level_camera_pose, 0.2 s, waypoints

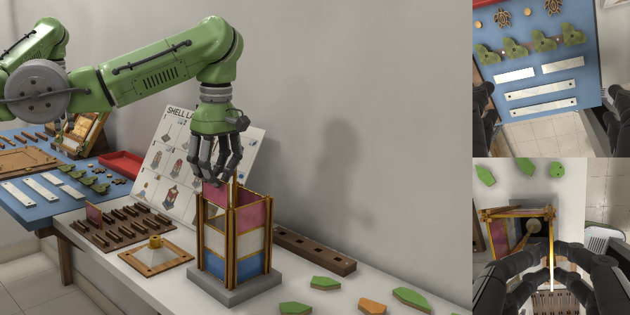R -37 318 872, -1 100 0, -76 -1 -65, 0, tips 18 -7 146, 18 8 146, -18 8 146, -18 -8 146. L -520 337 1401, 0 100 0, 47 0 -88, 126, tips 18 74 147, 18 -74 147, -18 -74 147, -18 74 147. Base. Camera 561, 0 30 95, 100 -1 0
R491579468499600500424499435000t500500500i500500500m500500500r500500500 L370584600500600500547500412126t500500500i500500500m500500500r500500500 B500500500

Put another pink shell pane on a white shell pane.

R491580468t500509496i500488494m500487494r500513494
